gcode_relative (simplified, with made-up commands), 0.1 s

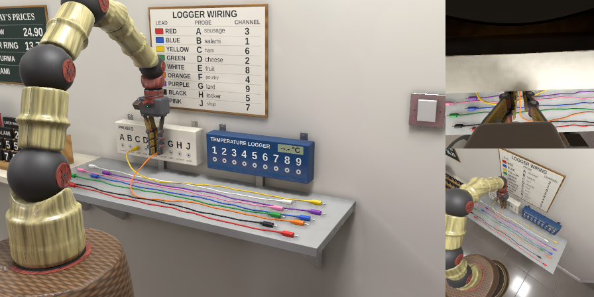R 632 144 96, 0 0 -100, -1 -100 0, 11. Base. Camera -637 -837 549, 83 48 -28, 49 -87 -3

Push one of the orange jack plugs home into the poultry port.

G91 G1 X2.1 Y-0.6 Z0.2 A0.0 B0.0 C0.0 S0.0
